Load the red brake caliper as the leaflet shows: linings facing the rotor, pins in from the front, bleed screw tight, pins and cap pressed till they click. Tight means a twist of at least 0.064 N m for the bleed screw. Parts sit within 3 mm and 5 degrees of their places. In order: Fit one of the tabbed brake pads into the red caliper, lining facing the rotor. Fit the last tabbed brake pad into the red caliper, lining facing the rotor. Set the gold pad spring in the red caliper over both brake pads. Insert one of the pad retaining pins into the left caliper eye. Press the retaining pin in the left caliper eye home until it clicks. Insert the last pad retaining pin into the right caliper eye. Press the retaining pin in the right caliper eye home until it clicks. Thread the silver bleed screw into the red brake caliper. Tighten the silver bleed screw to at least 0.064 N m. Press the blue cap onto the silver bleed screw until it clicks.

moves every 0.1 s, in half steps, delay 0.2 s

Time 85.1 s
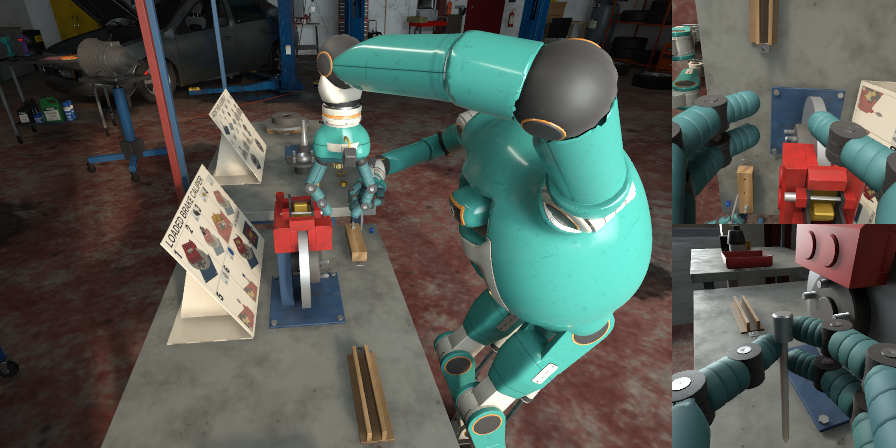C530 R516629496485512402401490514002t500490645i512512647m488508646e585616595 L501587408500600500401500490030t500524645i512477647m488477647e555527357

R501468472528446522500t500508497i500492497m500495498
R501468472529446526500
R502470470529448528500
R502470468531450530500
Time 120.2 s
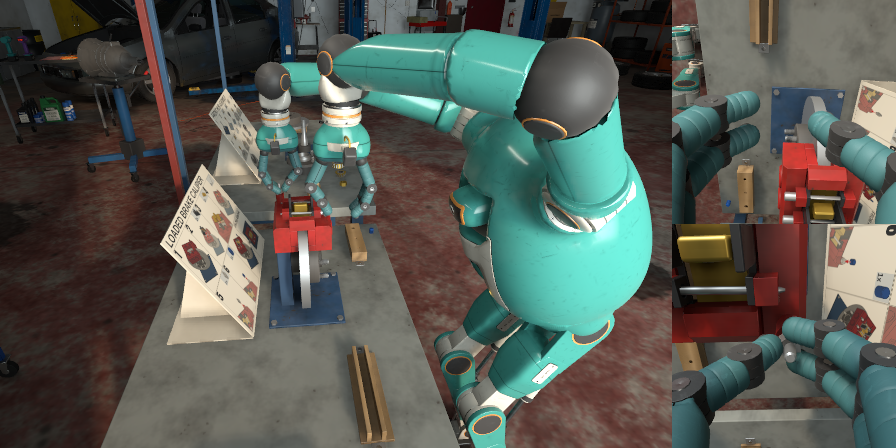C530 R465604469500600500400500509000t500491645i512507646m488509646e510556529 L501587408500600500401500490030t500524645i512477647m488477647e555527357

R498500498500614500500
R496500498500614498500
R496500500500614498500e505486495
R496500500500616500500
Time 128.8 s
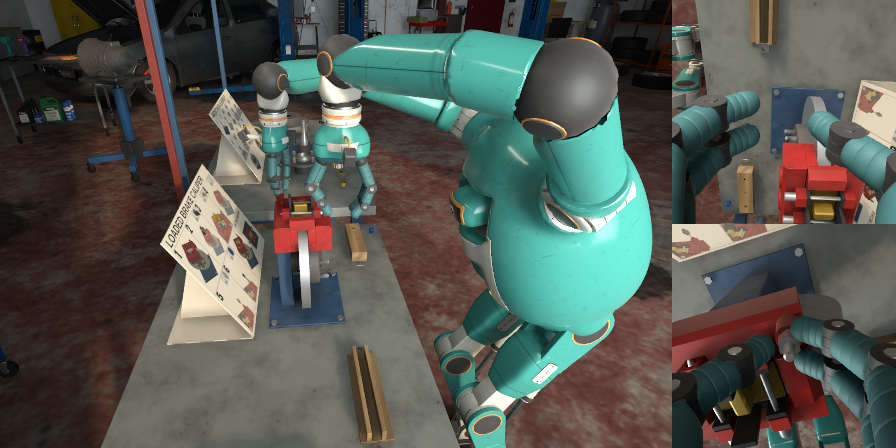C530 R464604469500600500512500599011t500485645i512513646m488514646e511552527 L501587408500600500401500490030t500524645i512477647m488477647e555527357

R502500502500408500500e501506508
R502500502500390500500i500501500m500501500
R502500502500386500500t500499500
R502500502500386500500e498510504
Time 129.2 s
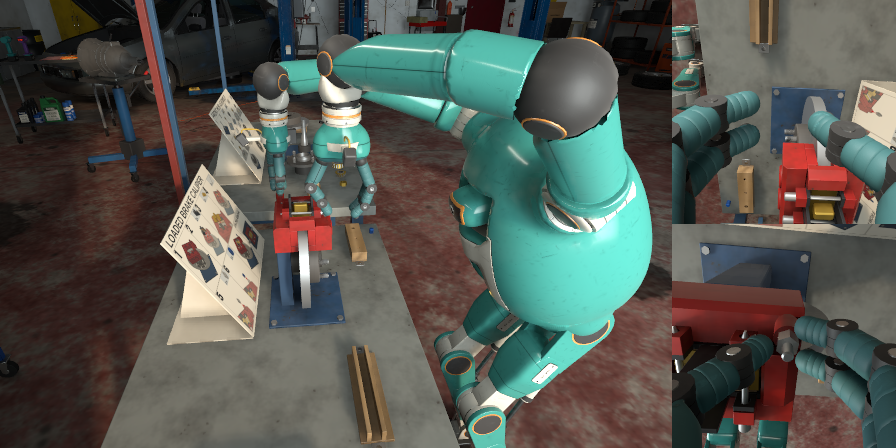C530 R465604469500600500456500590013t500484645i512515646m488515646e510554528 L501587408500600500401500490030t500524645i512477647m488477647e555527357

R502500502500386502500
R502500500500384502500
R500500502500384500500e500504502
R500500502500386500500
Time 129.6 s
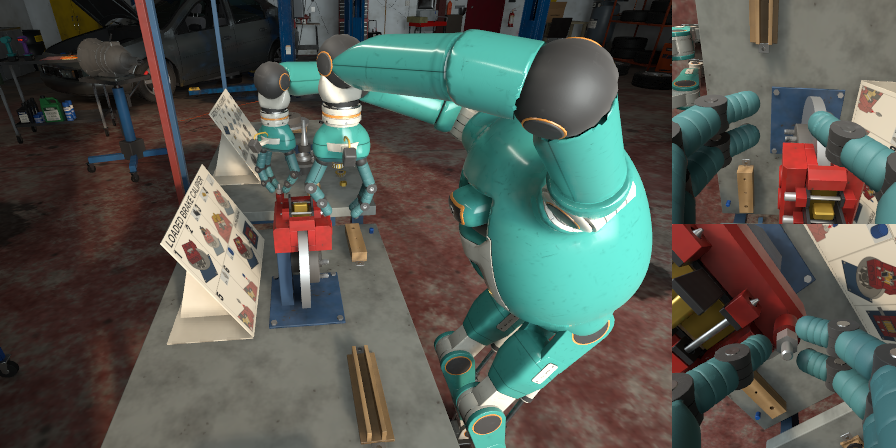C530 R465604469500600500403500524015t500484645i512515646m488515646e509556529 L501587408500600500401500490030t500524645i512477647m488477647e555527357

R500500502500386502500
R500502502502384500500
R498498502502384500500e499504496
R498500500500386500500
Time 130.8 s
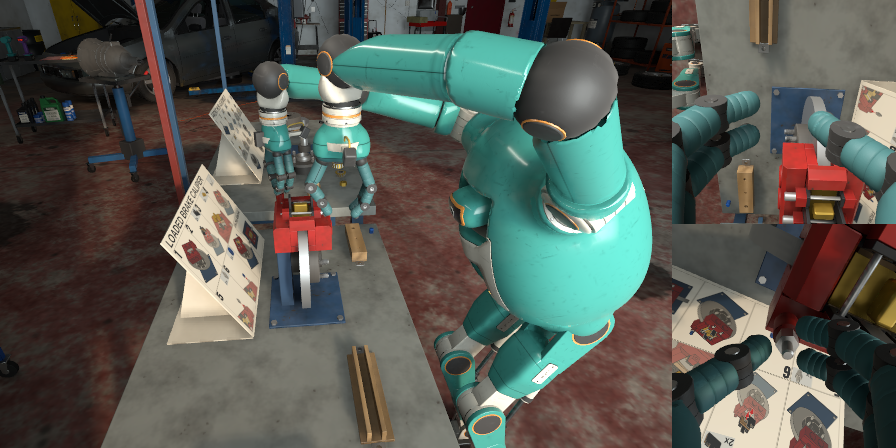C530 R464604470500600500572500431015t500484645i512515646m488515646e508561528 L501587408500600500401500490030t500524645i512477647m488477647e555527357

R498500498500386500500i500495500e500504498
R498500498500386500500t500504500i500495500m500496500
R498500498500392502500t500499500i500495500m500496500
R498502498500432502500i500500499m500496500
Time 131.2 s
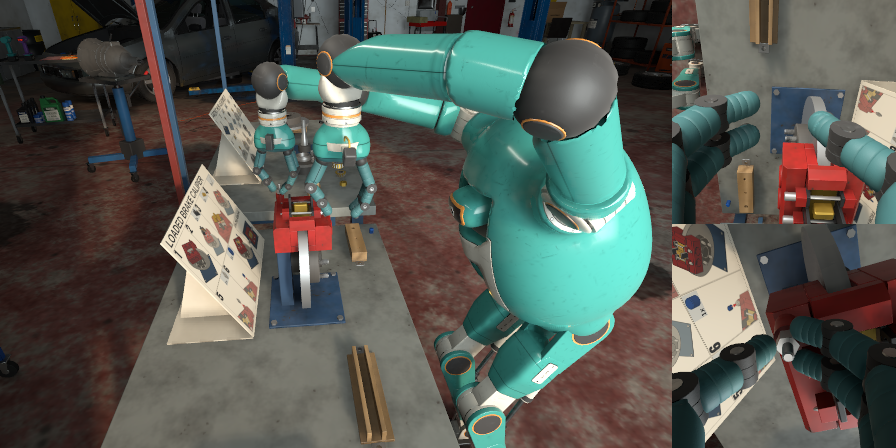C530 R464604469500600500599500510008t500487645i512511647m488512646e508562528 L501587408500600500401500490030t500524645i512477647m488477647e555527357

Rt500502499i500498499m500499499
Rt500507498i500495498m500496498
Rt500512495i500491496m500493496
Rt500512495i500490496m500491496
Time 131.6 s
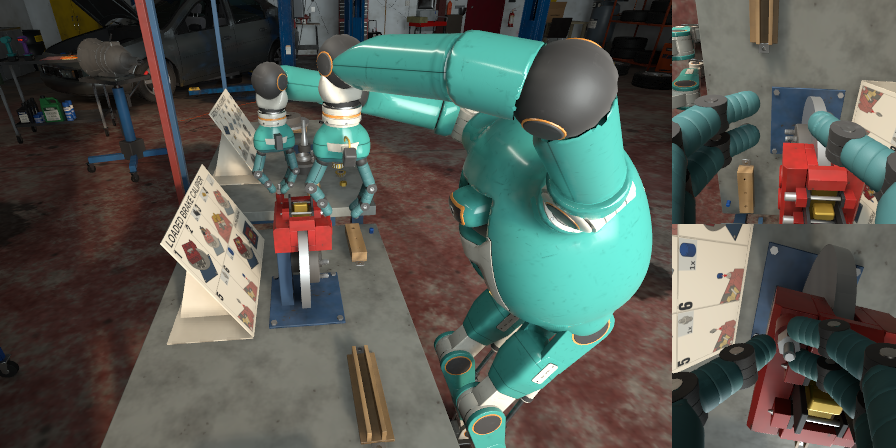C530 R464604469500600499592500539004t500488645i512510646m488510646e508563527 L501587408500600500401500490030t500524645i512477647m488477647e555527357

hold
R500498500500508500500t500512495i500490496m500489496
R500498502500548500500t500519490i500485493m500483492e502492502
R500498502500592500500t500520489i500484493
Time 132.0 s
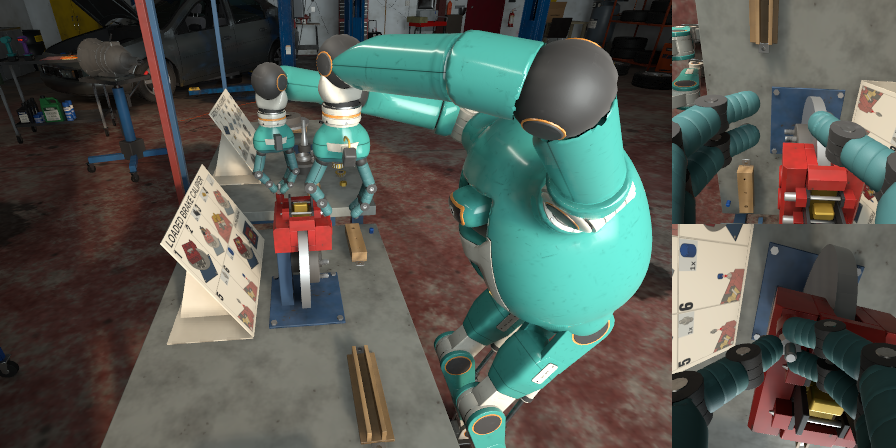C530 R464604469500600499593500537000t500491644i512507645m488509646e508563527 L501587408500600500401500490030t500524645i512477647m488477647e555527357

R502498502500610498500t500521488i500484492m500482491
R502498502500614498500e502490500
R502500502500616500500
R502498502500616500500
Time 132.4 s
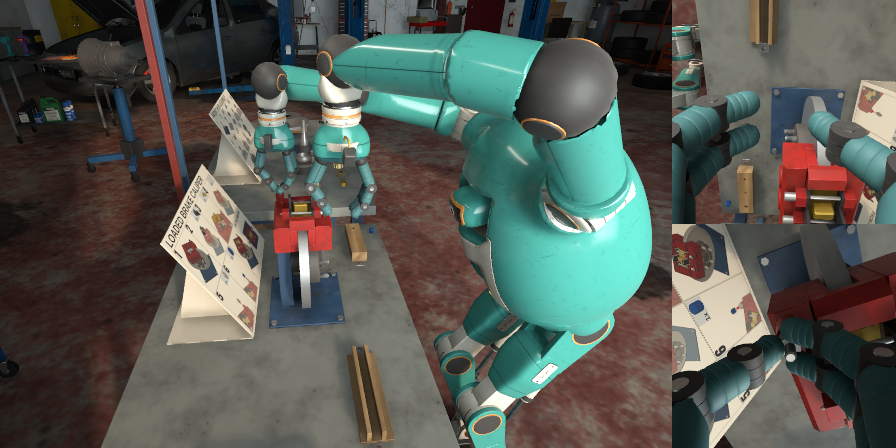C530 R464604470500600500592500462000t500492644i512506645m488508645e508561528 L501587409500600500401500490030t500524645i512477647m488477647e555527357

R502500502498614498500
R504500500498614500500e501488504
R504498500500616500500
R502498498500616498500
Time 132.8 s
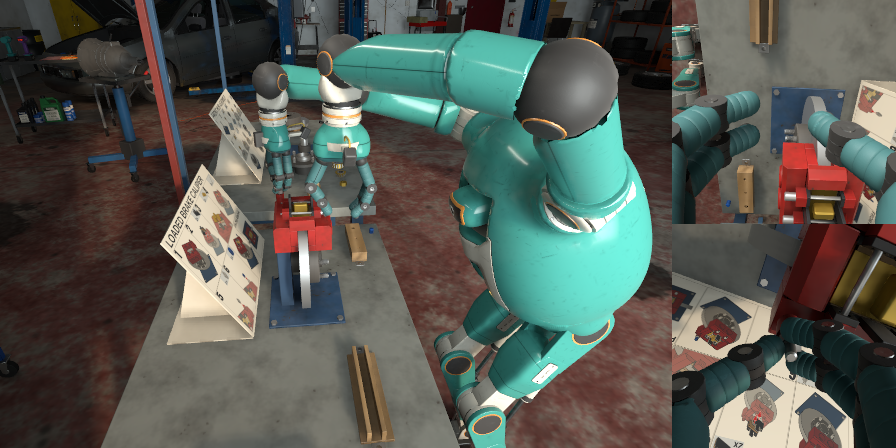C530 R464604470500600500530500405000t500492644i512506645m488508645e509560529 L501587408500600500401500490030t500524645i512477647m488477647e555527357

R502498498500614498500
R502500498500614500500e504490502
R502500498500616500500
R500500498500616500500
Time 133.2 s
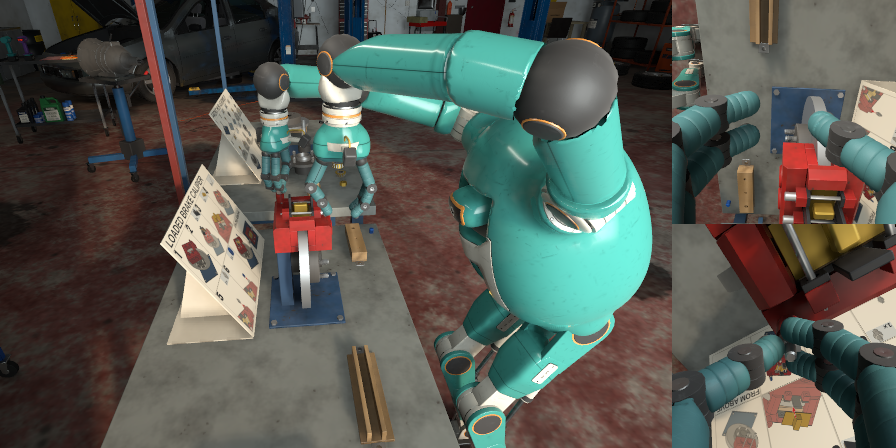C530 R465604470500600500447500415000t500492644i512506645m488508645e509559529 L501587408500600500401500490030t500524645i512477647m488477647e555527357

R500500498500616500500e502490498
R500500498498616500500
R498498498498614500500
R498498498500608500500e501490494
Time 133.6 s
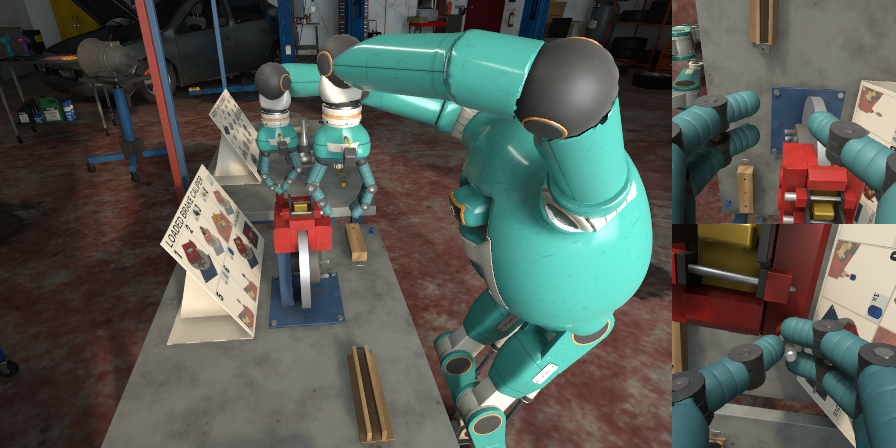C530 R466605469500600500401500487000t500492644i512506645m488508645e509557529 L501587408500600500401500490030t500524645i512477647m488477647e555527357

R498500498500580500500
R498498500500550500500
R498498500500536500500
R498500500500532500500
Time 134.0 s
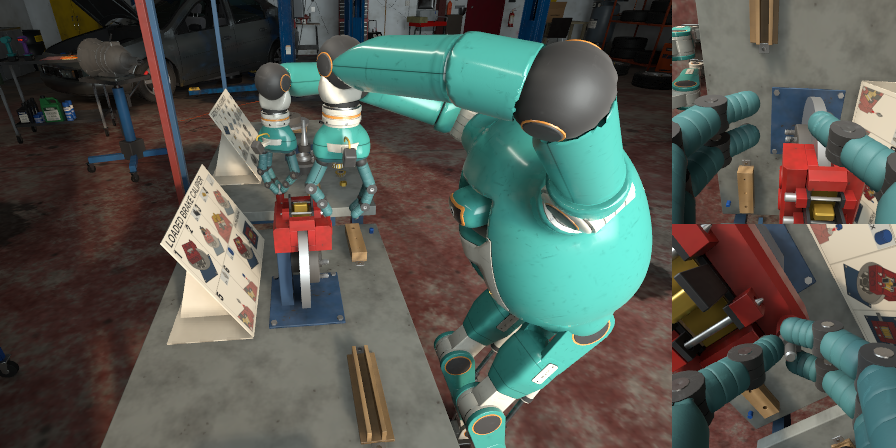C530 R465604469500600500411500546000t500492644i512506645m488508645e510556529 L501587408500600500401500490030t500524645i512477647m488477647e555527357

R498500500500530500500
R498500500500530500500
R498500500500524500500
R500500500500500500500
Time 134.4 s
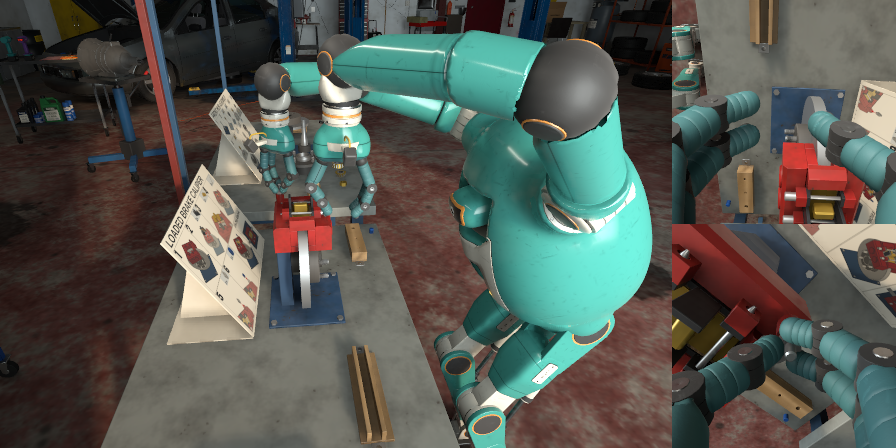C530 R465605469500600500425500566000t500492644i512506645m488508646e510556528 L501587408500600500401500490030t500524645i512477647m488477647e555527357

hold
hold
hold
hold
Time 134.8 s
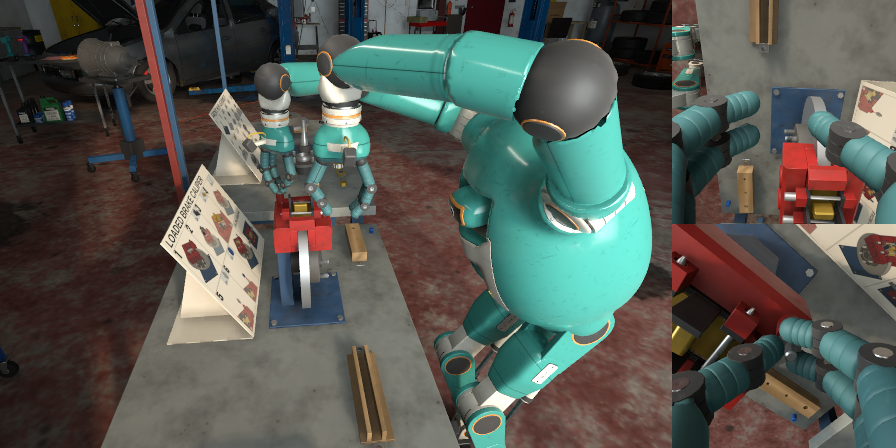C530 R465605469500600500425500566000t500492644i512506645m488508646e510556529 L501587408500600500401500490030t500524645i512477647m488477647e555527357

R500500500500502500500
R498500500500512500500
R498500500500520500500
R498500500500516500500i500486493m500482491
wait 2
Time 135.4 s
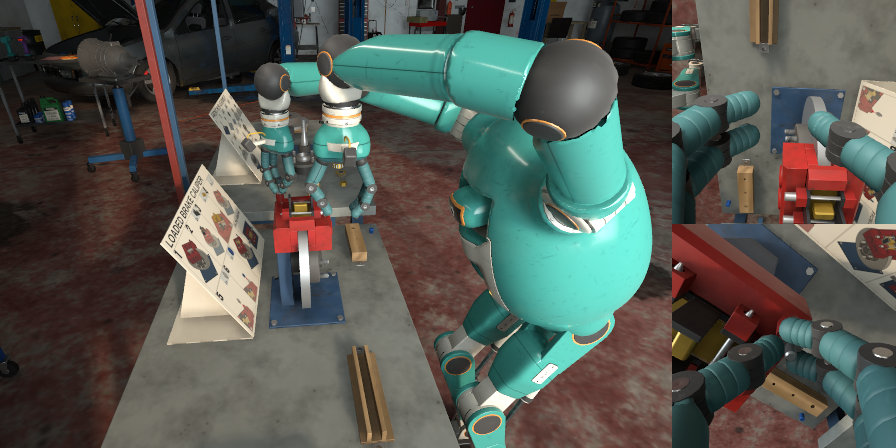C530 R465605469500600500431500573000t500492644i512506645m488509646e510556528 L501587408500600500401500490030t500524645i512477647m488477647e555527357

Rt500516492i500490495m500486494
Rt500506497i500496498m500495498
Rt500499500i500501500m500501500
R498502500t500498500i500502500m500502500
Rt500497500i500503500m500503500
Ri500503500
Ri500503500
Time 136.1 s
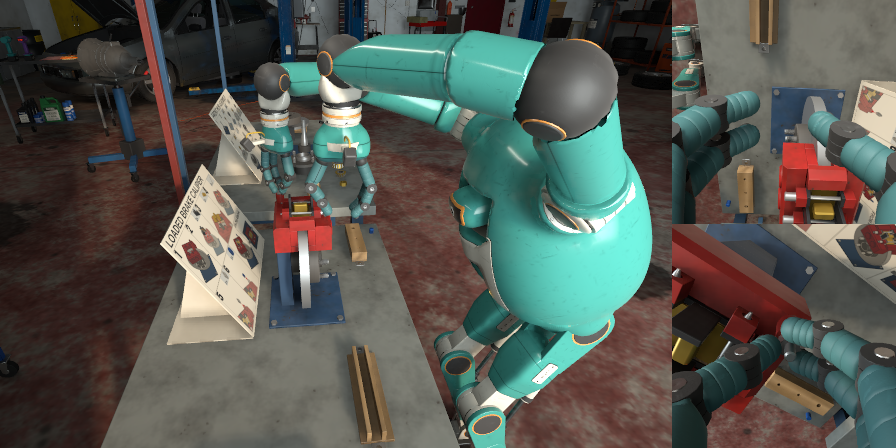C530 R465605469500600500432500574003t500489644i512507645m488511646e510556528 L501587408500600500401500490030t500524645i512477647m488477647e555527357

R500500500m500501499
R500496500t500497500i500507500m500504500
R500478500t500495501i500507501
R504456502t500494501i500507501m500505501
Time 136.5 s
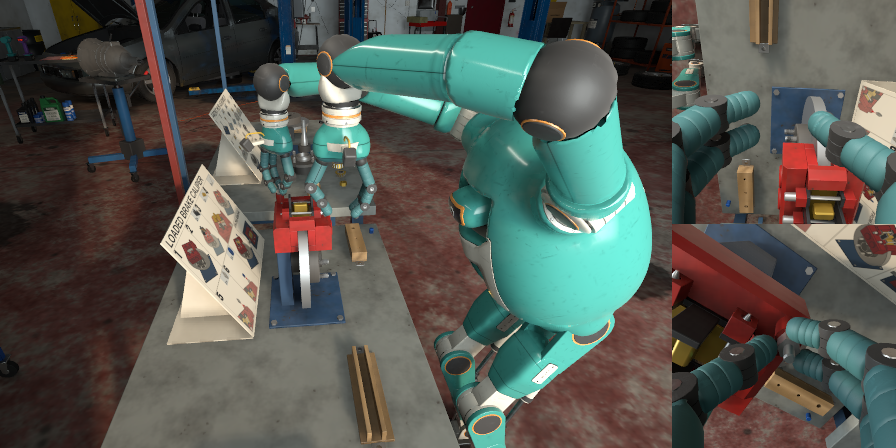C530 R465604469500600500432500574008t500487644i512511645m488513646e510556528 L501587408500600500401500490030t500524645i512477647m488477647e555527357

R513438512t500495501i500506501m500505501
R525436529t500496501
R547474558500502500500e521478573
R567520581
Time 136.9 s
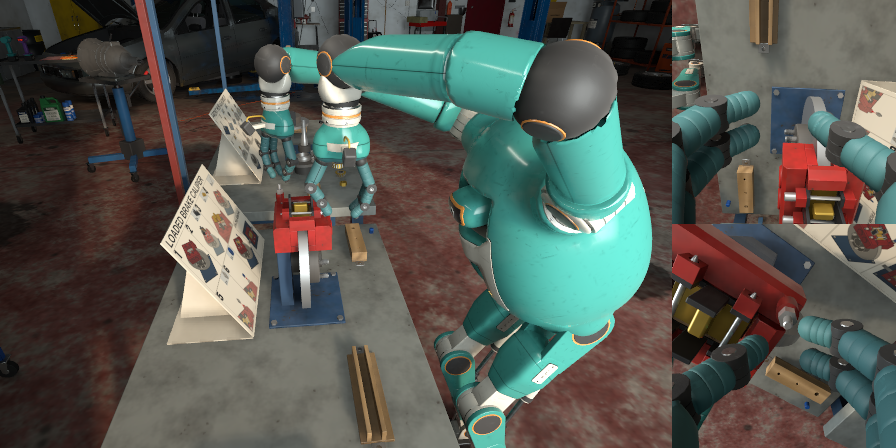C530 R468593472500600500432500574021t500481645i512518646m488519647e512550530 L501587408500600500401500490030t500524645i512477647m488477647e555527357

R572550589500502498500t500499500
R570564587500502498500
R568574583500504498500
R567578579
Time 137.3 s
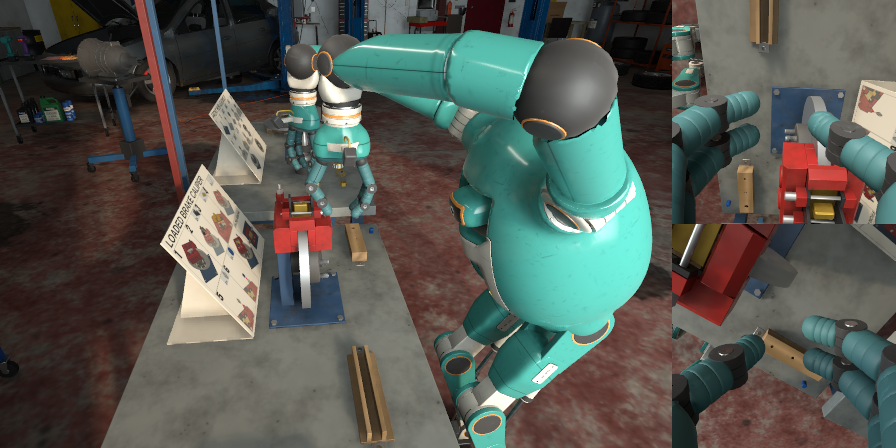C530 R483601490499600500433500575023t500479646i512519646m488520647e519553555 L501587409500600500401500490030t500524645i512477647m488477647e555527357

R565578578500502498500
R563580576500504498500
R561584574
R561586574500502498500e567512563
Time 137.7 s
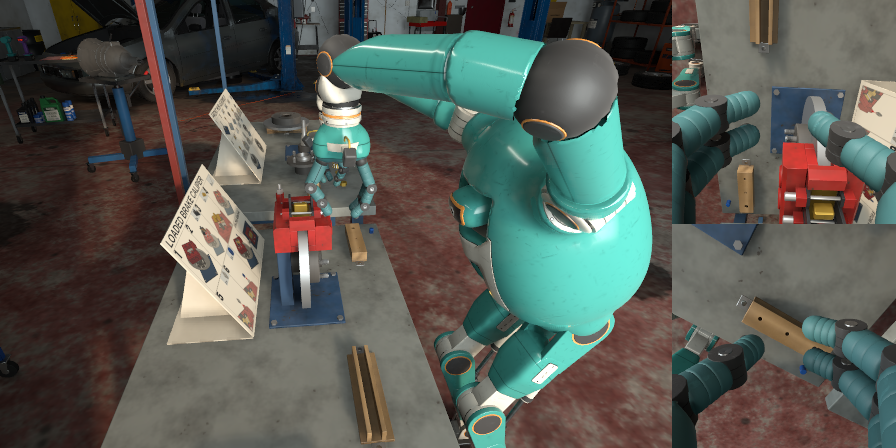C530 R498618507500600500435500576023t500479646i512519646m488520647e531559574 L501587408500600500401500490030t500524645i512477647m488477647e555527357

R560586572500504500500e570510557
R558588570500504500500
R556590569
R554592567500502500500
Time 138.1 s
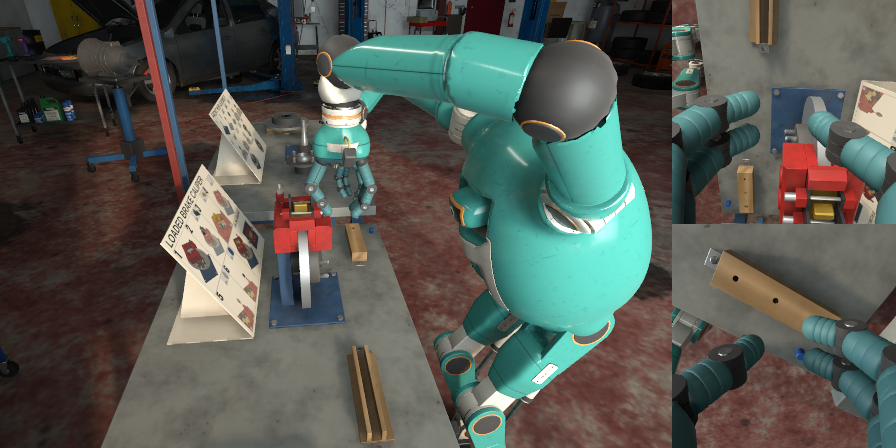C530 R511638522500600500437500578024t500479646i512519646m488520647e547562587 L501587408500600500401500490030t500524645i512477647m488477647e555527356

R551594563500502500500
R546590554500502500500
R532572538
R517552522
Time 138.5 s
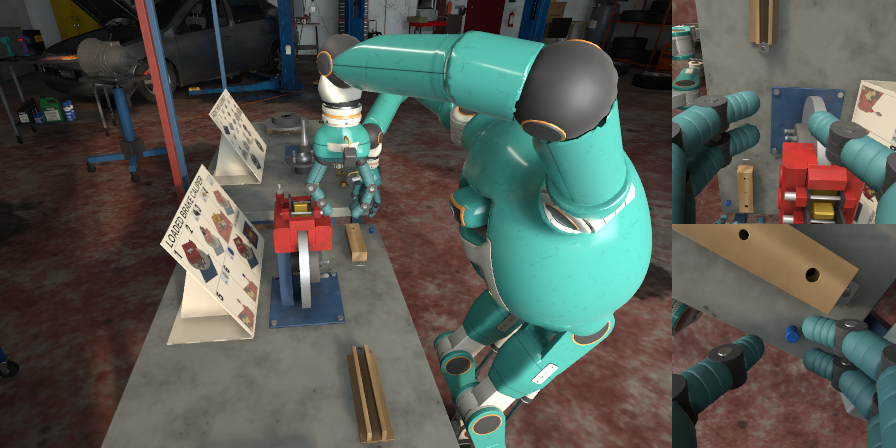C530 R523658536500600500438500579024t500479646i512519646m488520647e558565593 L501587408500600500401500490030t500524645i512477647m488477647e555527356

R507528509
hold
R500500500
hold
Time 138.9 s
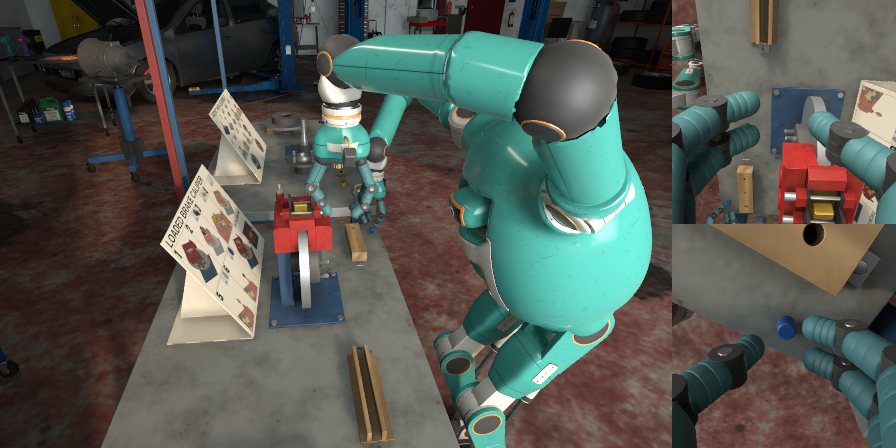C530 R526665539500600500438500579024t500479646i512519646m488520647e558567593 L501587408500600500401500490030t500524645i512477647m488477647e555527356

hold
hold
hold
R498502500
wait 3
R506498503500482500500
R512498503500462500500
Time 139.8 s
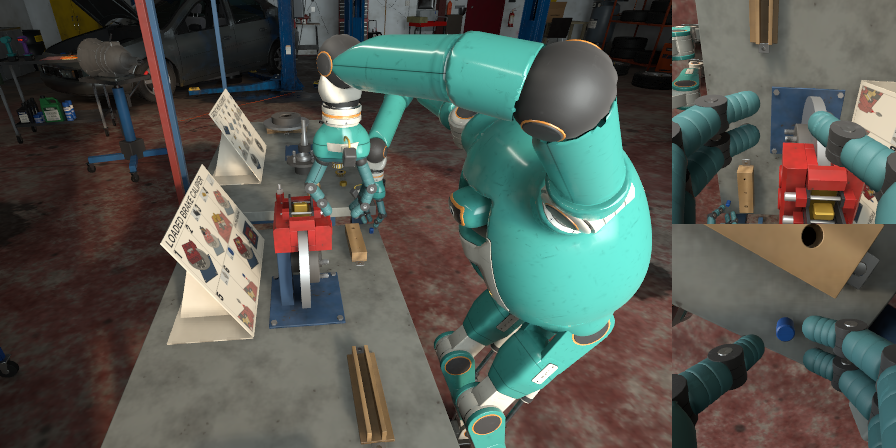C530 R525665539500600500438500579024t500479646i512519646m488520647e558567593 L501587408500600500401500490030t500524645i512477647m488477647e555527357

R512496503500448500500
R507492505500440500500
R504490502500438500500
R500490500500438500500
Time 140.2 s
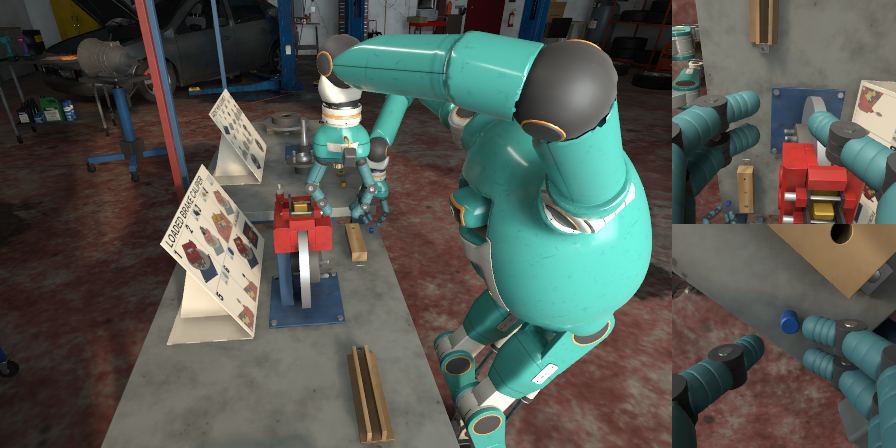C530 R527665539500600500417500556024t500479646i512519646m488520647e560566594 L501587408500600500401500490030t500524645i512477647m488477647e555527357

R496496500500438500500
R494504497500438500500
R496510498500446500500
R498510500500458500500
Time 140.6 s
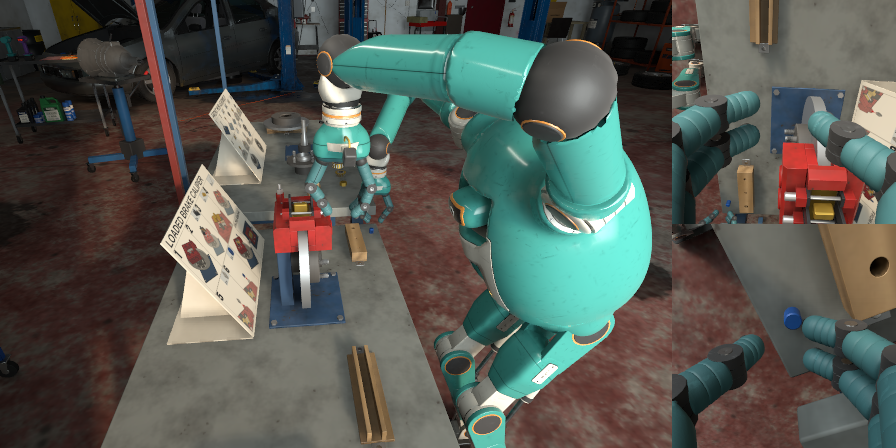C530 R527663539500600500401500512024t500479646i512519646m488520647e560566594 L501587408500600500401500490030t500524645i512477647m488477647e555527357

R498506500500476500500
hold
hold
hold
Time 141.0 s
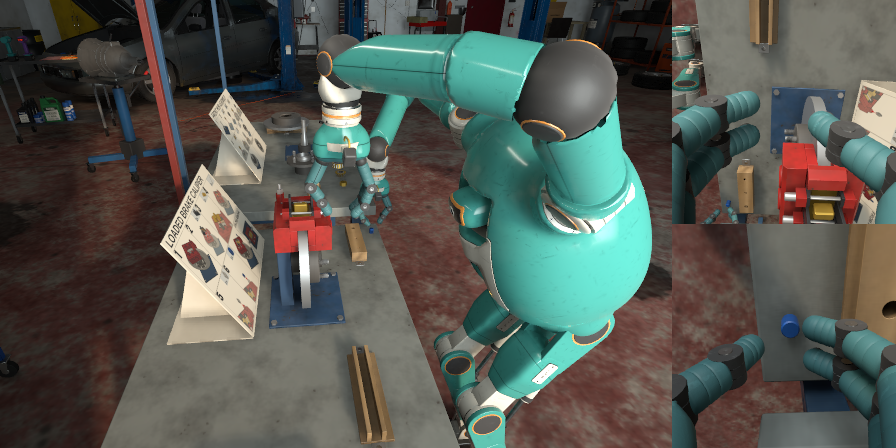C530 R527665539500600500401500486024t500479646i512519646m488520647e559566594 L501587408500600500401500490030t500524645i512477647m488477647e555527357

R500516500t500502499i500499500m500498499
R500530500502500500500t500506498i500497499m500495499e479510493
R498534500t500502500i500499500m500498500
R498530500t500505499i500497499m500497499
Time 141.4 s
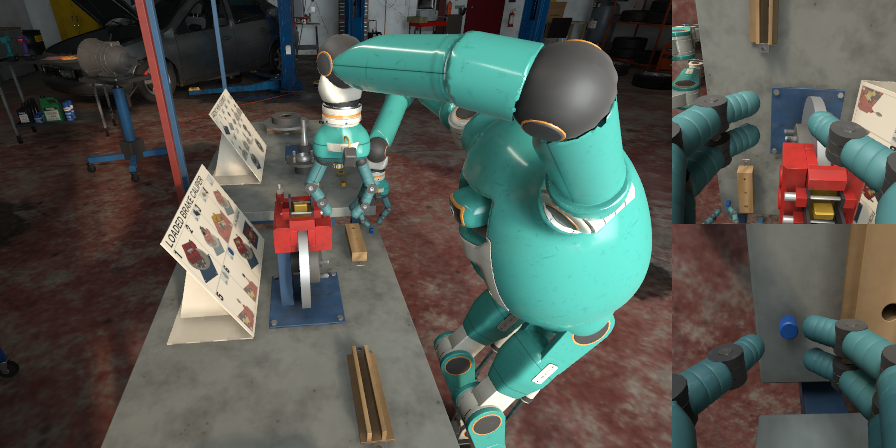C530 R527667539500600500401500486022t500480645i512519646m488519646e557568593 L501587408500600500401500490030t500524645i512477647m488477647e555527356

R502520502t500498501i500500501m500501501
R500506500
Ri500502501m500502501
Rt500503500i500497500m500497500
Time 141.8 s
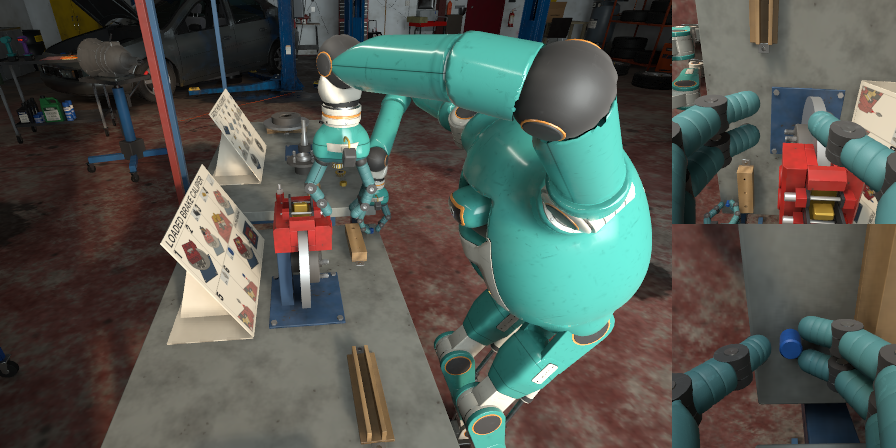C530 R527673539500600501401500486017t500483645i512517646m488516646e555570592 L501587408500600500401500490030t500524645i512477647m488477647e555527357

Rt500504500i500495500m500495500
Rt500505500
Rt500504500i500495500m500495500
Rt500504500i500495500m500495500
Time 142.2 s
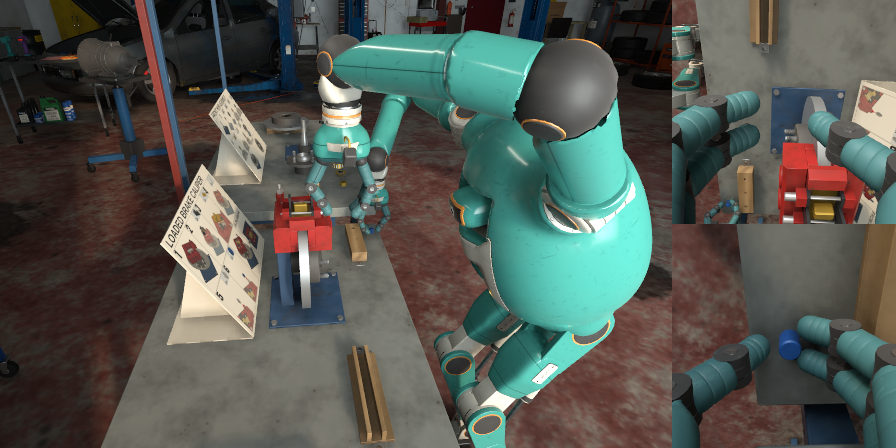C530 R526673539500600500401500486013t500484645i512514647m488514647e555570592 L501587408500600500401500490030t500524645i512477647m488477647e555527357

Rt500504500i500495500m500495500
Rt500504500i500495500m500495500
Rt500501499i500499499m500499499
Rt500505498i500497498m500496498
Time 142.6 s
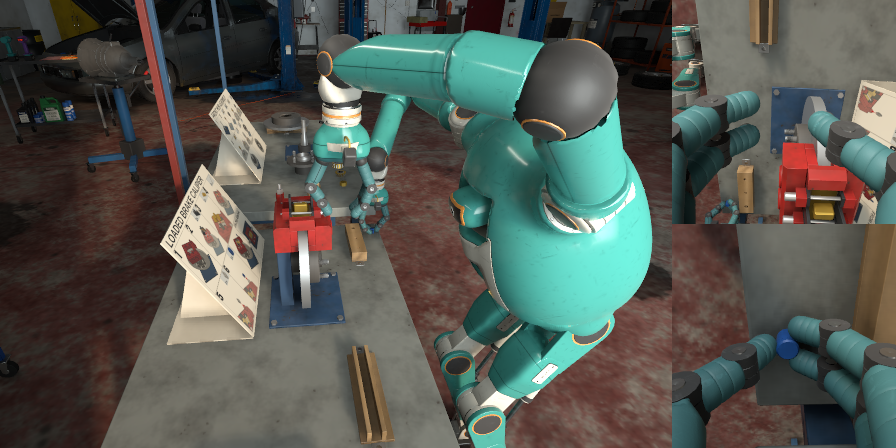C530 R526673539500600500401500486005t500488646i512510647m488510647e555570592 L501587408500600500401500490030t500524645i512477647m488477647e555527357

Rt500509496i500494497m500494497
Rt500511495i500492496m500492496
Rt500509496
Rt500509496i500491496
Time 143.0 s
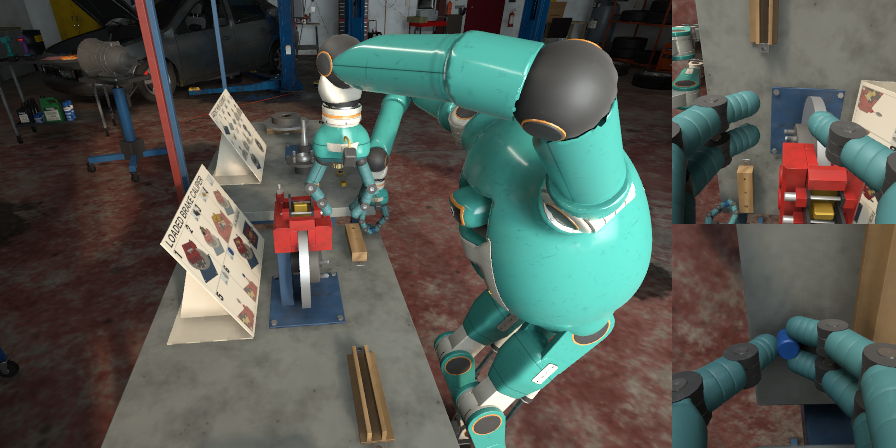C530 R526673539500600500401500486002t500490645i512509646m488508646e555570592 L501587408500600500401500490030t500524645i512477647m488477647e555527357

Ri500490496m500496499
Rm500497500
R500496500
R500480500
